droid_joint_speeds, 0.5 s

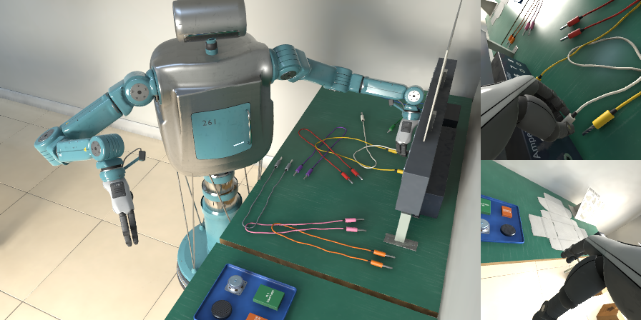R joints 23 67 -6 132 54 -84 40, 439 -342 235, 0 0 -100, 100 0 0, 96, tips 15 -12 123, 21 106 124, 4 106 125. L joints -26 51 52 68 79 -84 -98, 193 689 46, -11 28 -96, -69 67 27, 12, tips 14 -31 125, 21 -58 125, 4 -58 126. Torso joints 292. Base. Camera 1348 -268 1114, -76 20 -62, 29 96 -4

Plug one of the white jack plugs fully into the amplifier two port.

[0.00, 0.00, 0.00, 0.00, 0.00, 0.00, 0.00, 0.00, 0.000, 0.000, 0.000, 0.000, 0.000, 0.000, 0.000, 0.000, 0.000, -0.12, -0.45, 0.38, 0.31, 0.15, 0.16, -0.40, 0.80, 0.001, 0.002, -0.002, 0.000, -0.008, 0.000, 0.000, -0.012, 0.000, 0.000, 0.000, 0.000, 0.000]
